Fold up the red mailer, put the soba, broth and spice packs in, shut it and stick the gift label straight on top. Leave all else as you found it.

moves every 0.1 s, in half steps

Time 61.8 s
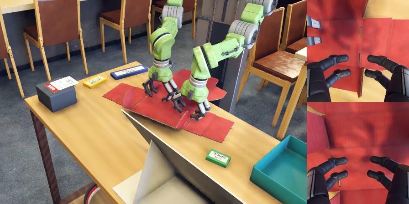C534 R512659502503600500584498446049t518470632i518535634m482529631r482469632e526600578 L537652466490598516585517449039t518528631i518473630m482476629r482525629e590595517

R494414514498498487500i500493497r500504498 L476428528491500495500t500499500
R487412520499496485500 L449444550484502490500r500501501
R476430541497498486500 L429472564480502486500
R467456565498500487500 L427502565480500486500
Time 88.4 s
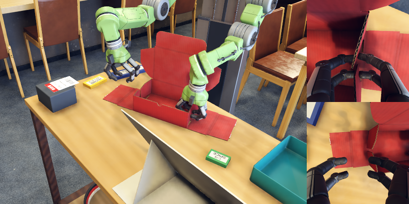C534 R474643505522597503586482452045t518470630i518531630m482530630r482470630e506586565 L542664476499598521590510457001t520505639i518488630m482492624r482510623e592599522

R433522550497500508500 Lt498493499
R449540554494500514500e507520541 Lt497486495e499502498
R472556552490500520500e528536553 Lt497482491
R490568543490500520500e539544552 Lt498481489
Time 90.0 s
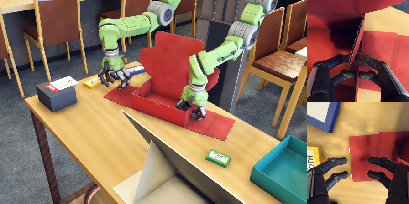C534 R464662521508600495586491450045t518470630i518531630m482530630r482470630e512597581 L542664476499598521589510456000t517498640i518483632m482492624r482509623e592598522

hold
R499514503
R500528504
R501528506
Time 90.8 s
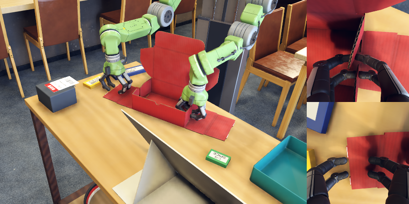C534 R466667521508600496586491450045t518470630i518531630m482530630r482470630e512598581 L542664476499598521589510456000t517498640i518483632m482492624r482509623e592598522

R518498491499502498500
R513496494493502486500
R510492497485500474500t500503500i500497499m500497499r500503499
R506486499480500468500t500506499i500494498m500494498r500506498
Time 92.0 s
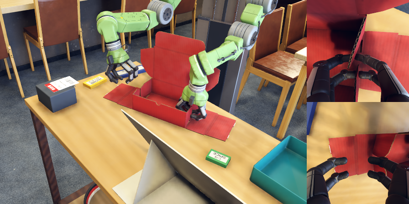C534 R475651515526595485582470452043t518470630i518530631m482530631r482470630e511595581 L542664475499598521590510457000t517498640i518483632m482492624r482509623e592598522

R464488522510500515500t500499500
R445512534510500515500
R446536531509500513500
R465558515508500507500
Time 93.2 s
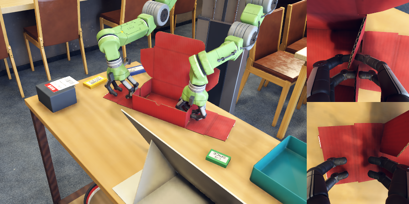C534 R476663508522597503584483448045t518469630i518530631m482531631r482470630e506593568 L542664476499598521590510457000t517498640i518483632m482492623r482509623e592599522

R527468487500500500500
R522460489
R523454489
R528454484
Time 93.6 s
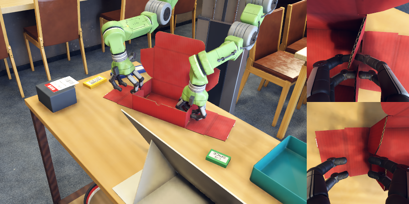C534 R481654505522598503584483448045t518469630i518530631m482531631r482470630e509592568 L542664476499598521590510457000t517498640i518483632m482492623r482509623e592598522

R531458482
R537462480
R540468478
R544476476
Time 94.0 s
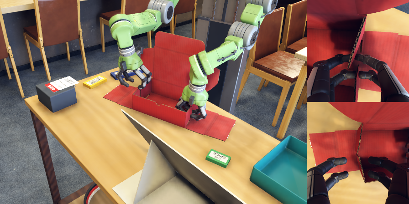C534 R489647500522598503584483448045t518469630i518530631m482531631r482470630e511590566 L542664476499598521590510457000t517498640i518483632m482492623r482509623e592598522

R542482477
R526488485
hold
hold
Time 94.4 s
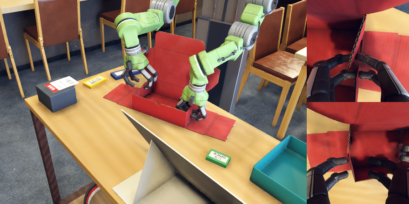C534 R493645497522598503584483448045t518469630i518530631m482531631r482470630e513589565 L542664475499598521590510457000t517498640i518483632m482492623r482509623e592598522

hold
hold
R476486514
R451476528
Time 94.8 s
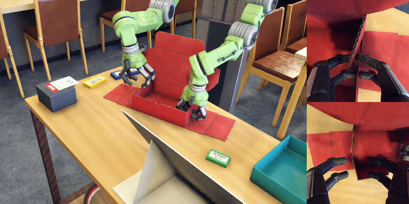C534 R490643499522598503584483448045t518469630i518530631m482531631r482470630e512589565 L542664475499598521590510457000t517498640i518483632m482492623r482509623e592598522

R433482540
R424496546
R420502550
R423506551499500503500
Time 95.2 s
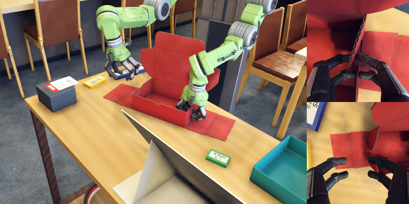C534 R473643509522597503584482449045t518469630i518530631m482531631r482470630e507587568 L542664476499598521590510457000t517498640i518483632m482492623r482509623e592598522

R435522554497500508500
R452540557494500514500
R475558553492500520500
R492568542490500520500
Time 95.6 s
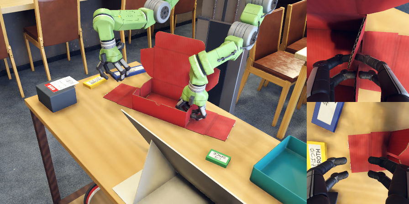C534 R464652520512599498585488449045t518469630i518530631m482531631r482470630e508592576 L542664476499598521590510457000t517498640i518483632m482492623r482509623e592599522

R500566527494500514500
R503552510
R500530500
R500510500
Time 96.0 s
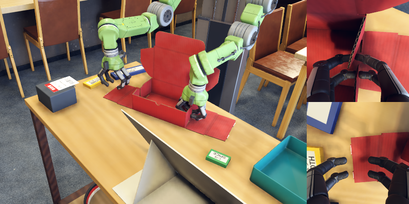C534 R464662522508600496586491450045t518469630i518530631m482531631r482470630e511597581 L542664476499598521590510457000t517498640i518483632m482492623r482509623e592598522

hold
R503498501
R502502499
R502514495500498500500
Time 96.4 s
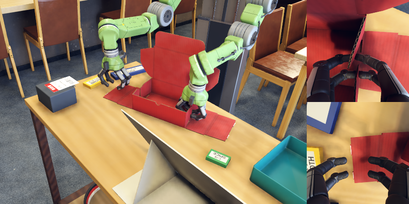C534 R464662522508600496586491450045t518469630i518530631m482531631r482470630e512598581 L542664476499598521590510457000t517498640i518483632m482492623r482509623e592598522

R500524491500496500500
R499524489
R503520492498498501500
R505510493
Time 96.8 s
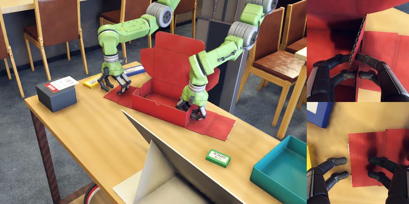C534 R464667519508600496587491451045t518469630i518530631m482531631r482470630e511598579 L542664476499598521590510457000t517498640i518483632m482492623r482509623e592598522

R513502494
R517500494
R515500495t500500501
R509500496r500500501
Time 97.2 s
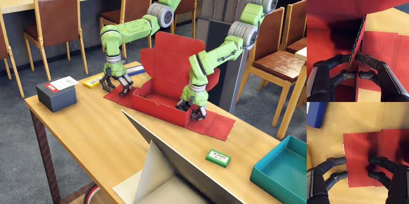C534 R466667518507600495587492452046t518468630i518530631m482531631r482468630e512599579 L542664476499598521590510457000t517498640i518483632m482492623r482509623e592598522

hold
Rt500503500
Rr500503500
R504502500498500496500t500504500
R504498500493500486500
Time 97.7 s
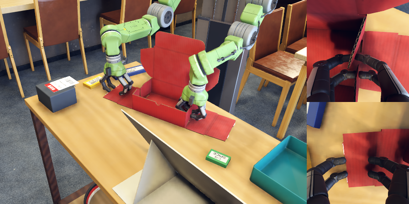C534 R466667518508600495587491452047t518468631i518530631m482531631r482468631e512598579 L542664476499598521590510457000t517499640i518483632m482492623r482509623e592598522

R505492497487500473500t500504500
R505486497481500467500t500505500r500504500
R506482499481500467500t500505499
R504486500488500479500r500504499
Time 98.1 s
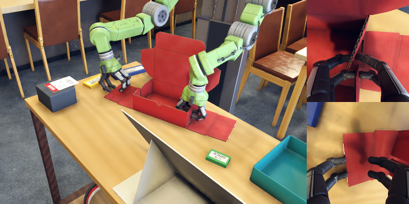C534 R467664518530594483582466454046t519468632i518530631m482531631r482468631e506597579 L542664475500598521590510457000t518499640i518483632m482492624r482509623e592599522

Rt500506498
hold
R508498498t500506498
R508498498
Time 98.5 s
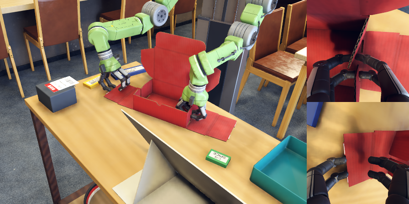C534 R467663518530594482582465455046t519469631i518530631m482531631r482469631e505597579 L542664475500598521589510456000t518499640i518483632m482492624r482509623e592598522

R510494497497500495500
R510488497496500491500t500506498
R510484497496500491500r500504499
R512486497
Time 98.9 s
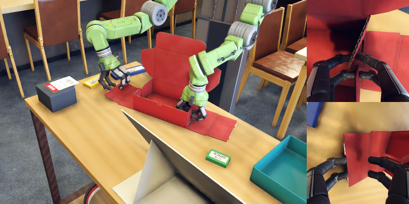C534 R467661517534592480580461456045t519469631i518530631m482531631r482470630e505596579 L542664475500598521589510456000t518499640i518483632m482492624r482510623e592598522

hold
R510498497500500496500t500506498
Rr500503500
hold
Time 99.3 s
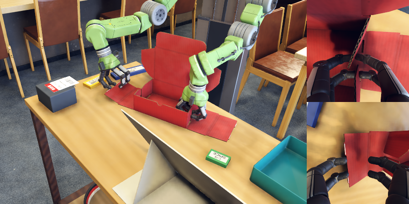C534 R467660517535592480580460456045t519470630i518530631m482531631r482470630e504596579 L543664475500598521589510456000t518499640i518483632m482492624r482510623e592598522

hold
R512496497
R515488495r500502501
R518484496
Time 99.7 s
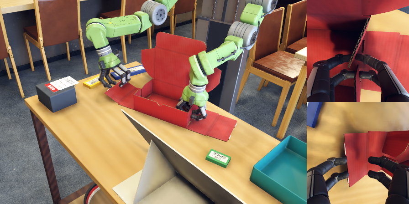C534 R468658517535592480580460456045t519470630i518530631m482531631r482470630e505596579 L542664475500598521589510456000t518499640i518483632m482492624r482510623e592598522

R520482495499500498500
R521482492500500500500t499506499r500502501
R524484490503500501500
R526484489504500503500
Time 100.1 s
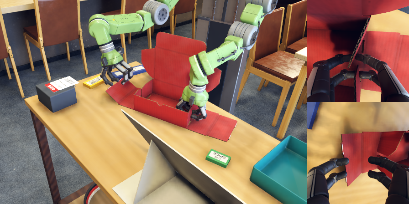C534 R471654515533593481581462455039t518475629i518530631m482531631r482465631e506595580 L543664475500598521589510456000t518499640i518483632m482492624r482510623e592598522

R528484489504500505500t500497501
R530486488505500506500t501495502r500508500
R531490487506498508500r500510499
R524496490r500510499
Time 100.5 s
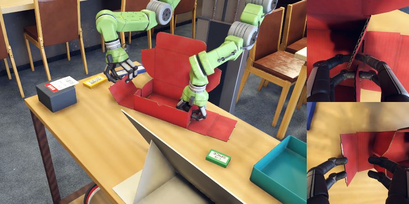C534 R474650513527595484583469454043t518471631i518530631m482531631r482465630e510595580 L543664475500598521589510456000t518499640i518483632m482492624r482510623e592598522

Rt500499500r500510500
Rt500498500r500510500
Rr500510500
Rt500497501r500508501
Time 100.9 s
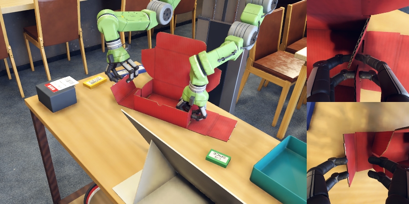C534 R475650513526595485583470454043t518471629i518530631m482531631r482471629e511595579 L543664475500598521589510456000t518499640i518483632m482492624r482510623e592598522

hold
Rr500504502
R496508506503500501500r500502502
R474504519506500508500t500501500r500499503
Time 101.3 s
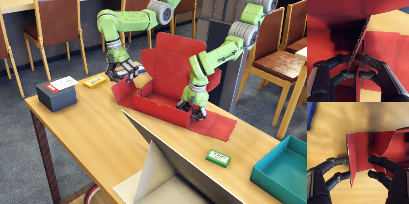C534 R474650514525596486584472453046t518468631i518530631m482531631r482476630e510595579 L543664475499598521589510456000t518499640i518483632m482492624r482510623e592598522

R454510529508500512500r500497503
R442524533508500516500r500495501
R452546526509500513500r500495500
R473560509509500505500r500496499
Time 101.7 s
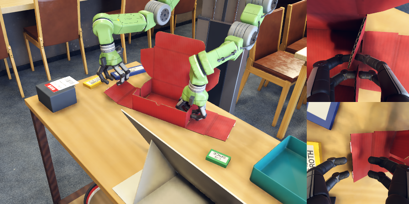C534 R463658519516598492586482452045t518469631i518530631m482531631r482471631e508596579 L542664476499598521590510457000t518499640i518483632m482492623r482509623e592598522

R498560487508500498500
R519540466510500497500
R533518455512500497500
R539502452513500494500
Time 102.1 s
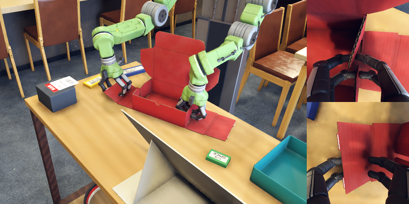C534 R468665512520598500585483450045t518469631i518530631m482531631r482470631e505595572 L542664476499598521590510457000t518499640i518483632m482492623r482509623e592598522

R542494457510500493500
R543488465
R541482475
R536474482
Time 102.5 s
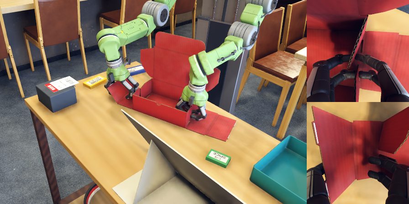C534 R475663506522598503585483450048t518467632i518530631m482531631r482469631e506593566 L542664475499598521590510457000t518499640i518483632m482492624r482509623e592599522

R531468487
R527458487t500504499
R529454486r500502500
R532454484t500505499r500503500
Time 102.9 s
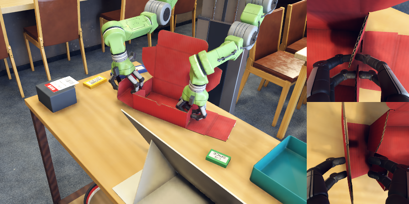C534 R481654503521598503585483450047t518467631i518530631m482530631r482467631e508592566 L542664475499598521589510456000t518499640i518483632m482492624r482509623e592598522

R538458482r500504500
R545464478t500505498r500505499 Lt500501499
R546472475t500504499r500505499 Lt501503499
R549480476t500503499 Lt502505500
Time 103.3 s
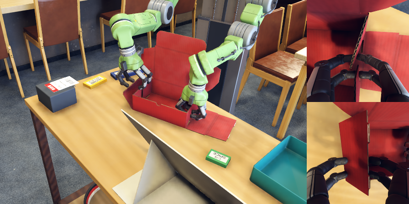C534 R489646498521598503585483449042t518472630i518530631m482531631r482468630e511590565 L542664476499598521590510457000t518503640i518487631m482492624r482510623e592598522

R541488480t500499500r500505500 Lt502502498i500509496
R526496489t500498501 Lt502497497i500506498
R510502497t500497501 Lt501491495
Rr500501502
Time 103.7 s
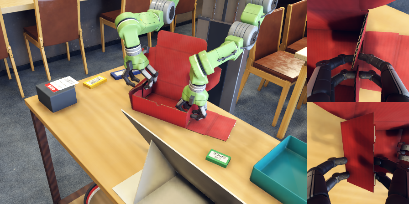C534 R494645496521598503585483450044t518470631i518530631m482531631r482473628e513589563 L542664476499598521590510457001t520505639i518488631m482492624r482509623e592598522

Rr500499503
Rr500498503
R497500508498498496500t500504500i500497500m500497500r500499503
R479484530491500491500t500506500i500495500m500495500r500498502 L502508504
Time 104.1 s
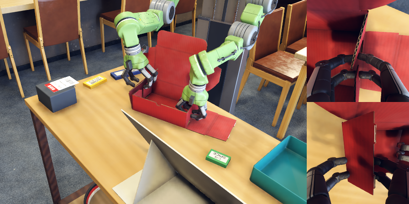C534 R493644497523597502585481450041t518471631i518529631m482529631r482472630e513589564 L542664475499598521590510457001t520504639i518488631m482492624r482509623e592598522

R458466554483502484500i500495500m500495500 L502510504t499493499
R437458567480502483500t500504500i500495500m500495500 Lt498488495
R424464568484502486500t500497500i500495500m500495500 Lt497483491
R413478563t500501499i500495498m500495498r500506498 Lt497482489
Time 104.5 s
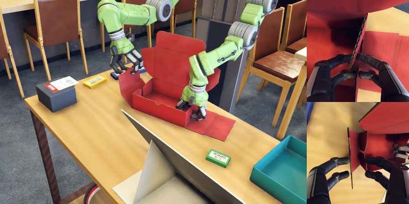C534 R479636510533594489581466452033t518474631i518523630m482523631r482472631e509590574 L542665476499598521590510457000t517500639i518485632m482492623r482509623e592599522

R406492557t500508496i500487494m500487494r500516493e460474509 Lt499483489i500509496
R404504554500500500500t500515493i500480489m500480489r500524488e455474504 Lt501485491i500511496e499496498
R408518554t500502501i500502502m500502502r500501502
R419542549t500499502i500503503m500502503r500499503
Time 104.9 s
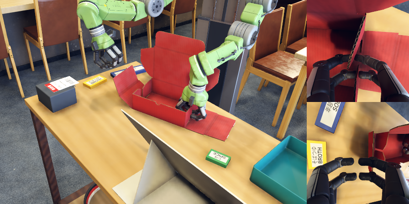C534 R459639521534593489581465452013t518483628i518512626m482513626r482487626e500585576 L542665476499598521589510456000t516498639i518483633m482492623r482509623e592598522

R433558540t500494505i500512507m500512507r500489507
R457568526t500497502
R482562513i500505502
R497538504
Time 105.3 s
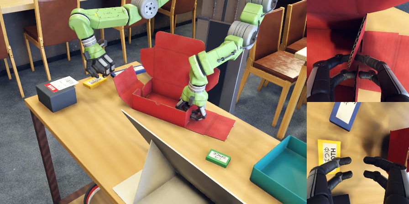C534 R451652526534593489580465452026t518479631i518520631m482521631r482479630e494588576 L542665476499598521590510457000t516498639i518483633m482492623r482509623e592598522

hold
hold
hold
R523490498505500497500
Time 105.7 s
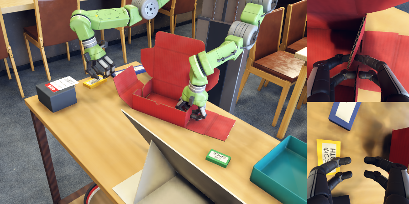C534 R452653525533594489581466452026t518479631i518521631m482521631r482479630e494588576 L542665476499598521589510457000t516498639i518483633m482492623r482509623e592598522

R547482492509498496500
R558472483511498495500
R561466475511500495500
R567464465508500494500
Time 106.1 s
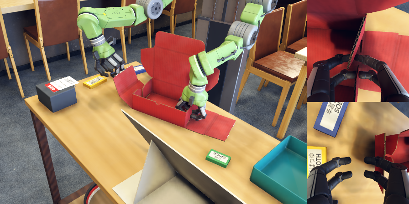C534 R464647521537593497580467450026t518479631i518521631m482521631r482479630e499587575 L542665476499598521590510457000t516498639i518483633m482492623r482509623e592598522

R576470460508500494500
R579482457505500493500
R577498458503500492500
R575506457499500494500
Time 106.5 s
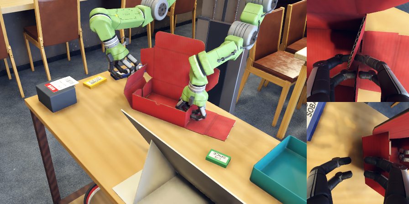C534 R481644512541591500578465448026t518479631i518521631m482521631r482479630e504588572 L542665476499598521590510457000t516498639i518483633m482492623r482509623e592598522

R569510459495502498500
R561514466493502499500
R549518474496500500500
R538522482496500502500
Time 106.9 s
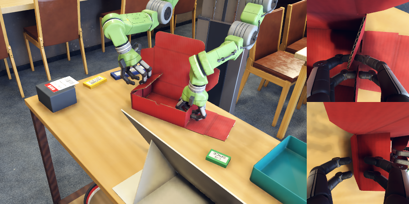C534 R492647505540591496578463449026t518479631i518521631m482519629r482479630e510592571 L542665476499598521590510457000t516498639i518483633m482492623r482509623e592598522

R525526488496500502500
R518528491500500500500
R513532496509498500500m500505505
R510536497514498497500m500506506
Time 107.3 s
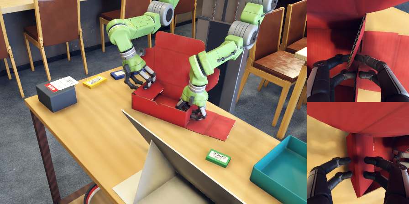C534 R496652503540592498579465449026t518479631i518521631m482521629r482479630e511594570 L542665476499598521590510457000t516498639i518483633m482492623r482509623e592598522

R505536497514500497500m500505505
R500534500513500498500m500501503
R499530503512498501500
R501518502m500497500
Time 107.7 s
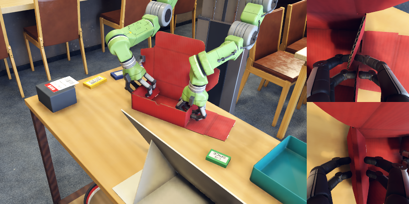C534 R497658503541591507579468447027t518478631i518521631m482526633r482478631e509593565 L542665476499598521589510457000t516498639i518483633m482492623r482509623e592598522

R501506502503500501500m500495499
hold
Rm500495498
Rm500494498r500501500
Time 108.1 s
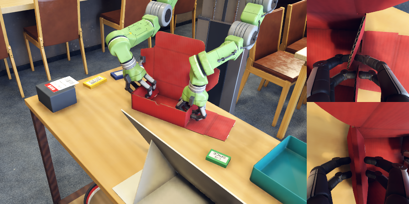C534 R497659503541591507579469447027t518478631i518521631m482524633r482478631e509592565 L542665476499598521589510456000t516498639i518483633m482492623r482509623e592598522

Rm500494497
Rt500501500m500494497
R498502501503500501500t500499500i500495500m500497498
R496506502505500502500r500499500
